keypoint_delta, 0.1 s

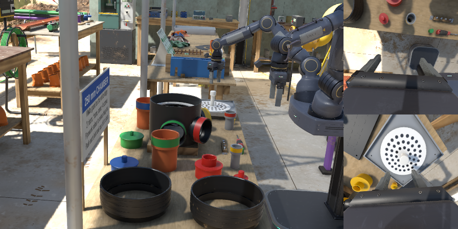R 289 547 2449, 1 100 0, 71 0 70, 60. L 441 426 1612, 0 100 0, 4 0 100, 110. Base. Camera 1420, 1 30 95, 100 -4 0

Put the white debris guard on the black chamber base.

R495512524494500504500500498 L500500500
